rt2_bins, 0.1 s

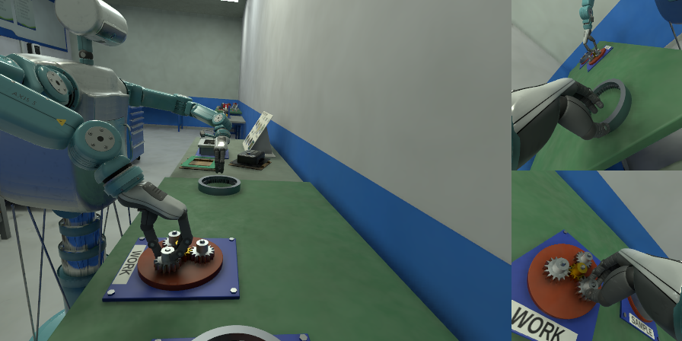R 395 -476 939, 2 -2 -100, 100 -8 2, 14, tips 15 33 124, 24 62 125, 6 61 125. L 480 115 934, 2 -21 -98, -7 97 -21, 31, tips 15 -23 124, 24 -70 126, 6 -70 125. Base. Camera 493 -937 1231, 12 96 -27, 99 -11 7

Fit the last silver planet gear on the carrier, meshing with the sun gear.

0 128 128 128 128 128 128 255 128 128 128 128 128 128 128 128 128 128 128 128 128 128 128 173 128 128 128 128 128 128 128 128 128 128 128 128
